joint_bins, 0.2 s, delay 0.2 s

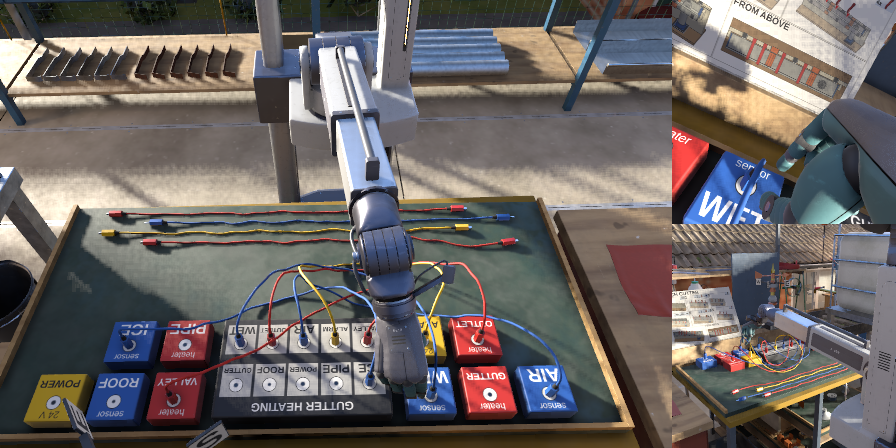R joints -3 98 204 8 -57 12, 851 87 104, 6 26 -96, 99 -11 4, 9, tips 15 28 122, 15 67 122, 6 36 85, -8 31 77, -18 32 66. Torso joints 575. Base. Camera 1138 -63 849, -64 4 -77, 6 100 0

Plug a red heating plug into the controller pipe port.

131 138 129 139 112 98 19 127 129 128 128 128 128 128 128 128 128 128 128 128 128 128 128 128 128 128
